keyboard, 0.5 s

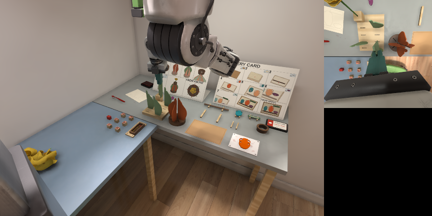R -28 409 888, 7 98 20, 93 0 -37, 2. Base. Camera 1452, -2 55 83, 100 4 0

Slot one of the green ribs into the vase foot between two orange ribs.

> d26 r2 s53 e47 x2
